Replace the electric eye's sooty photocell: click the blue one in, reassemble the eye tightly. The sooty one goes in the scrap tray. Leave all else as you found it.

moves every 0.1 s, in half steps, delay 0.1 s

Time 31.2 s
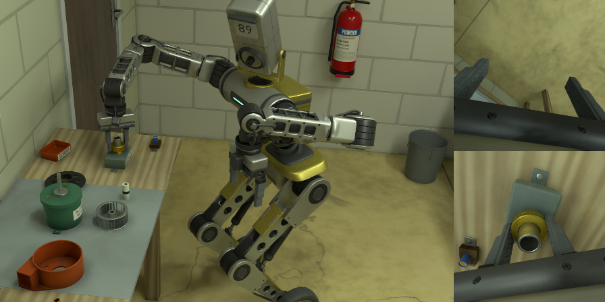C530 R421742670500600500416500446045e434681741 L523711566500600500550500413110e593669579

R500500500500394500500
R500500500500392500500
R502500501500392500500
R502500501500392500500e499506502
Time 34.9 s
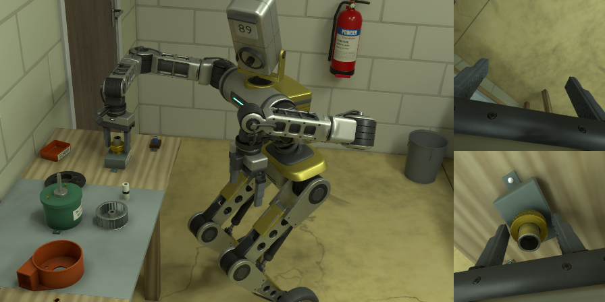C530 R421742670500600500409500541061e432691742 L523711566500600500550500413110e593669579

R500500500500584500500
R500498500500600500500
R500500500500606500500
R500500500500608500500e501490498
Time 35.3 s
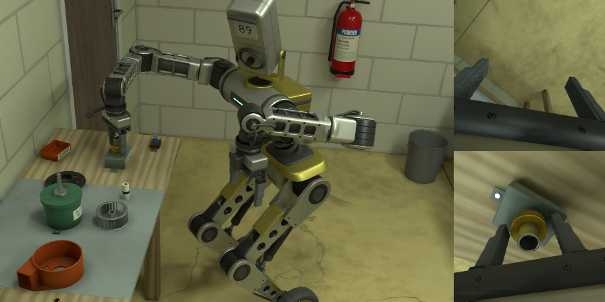C530 R421742670500600500457500590061e433690742 L523711566500600500550500413110e593669579

R500500500500608500500
R500500500500608500500
R500500500500608500500
R500500500500608500500e501490498
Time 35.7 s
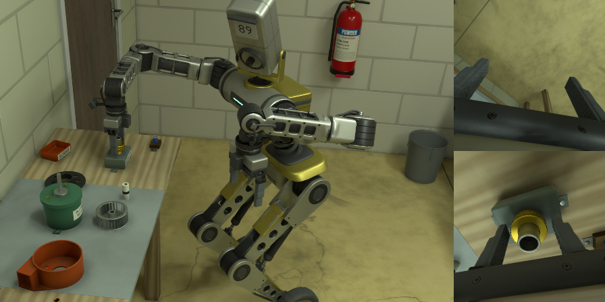C530 R421742670500600500535500594061e433689742 L523711566500600500550500413110e593669579

R500500500500608500500
R500500500500608500500
R500500500500608500500
R500500500500608500500e501490498
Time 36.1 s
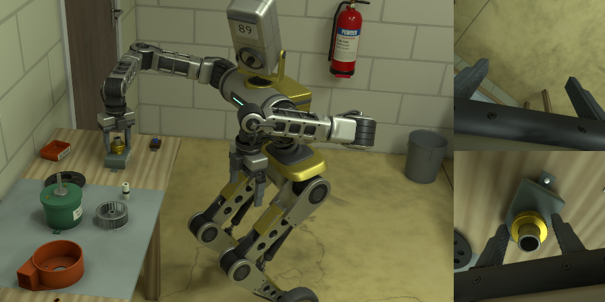C530 R421742670500600500592500540061e433688742 L523711566500600500550500413110e593669579

R501500498500608500500
R500500500500608500500
R500500500500608500500e502494501
R499500502500608500500
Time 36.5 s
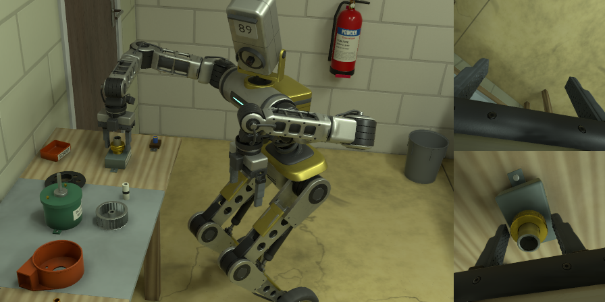C530 R421742670500600500592500461061e433686741 L523711566500600500550500413110e593669579

R500498500498608499500e503486499
R500500500498610499500
R500500500500608500500
R500500500500608500500
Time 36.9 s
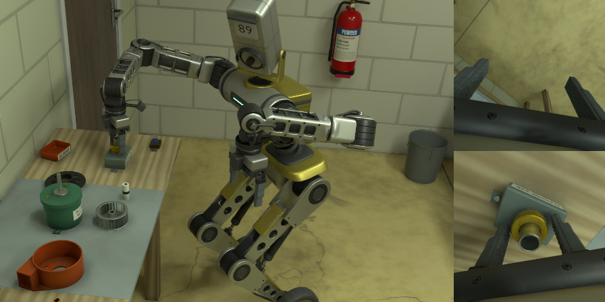C530 R421742670500600500536500407061e434684741 L523711566500600500550500413110e593669579

R500500500500608500500e503488499
R500500500500608500500
R500500500500608500500
R500500500500608500500e503488499
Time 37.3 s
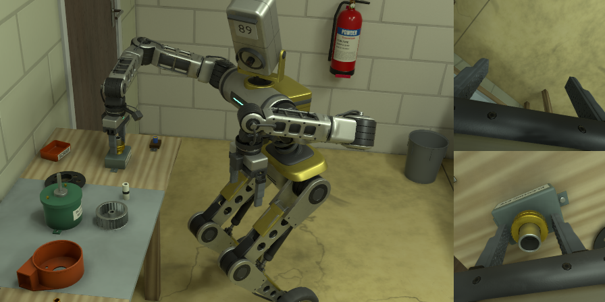C530 R421742670500600500457500410061e434682741 L523711566500600500550500413110e593669579

R500500500500608500500
R500498500500606500500
R500500500500592500500
R500500500500574500500
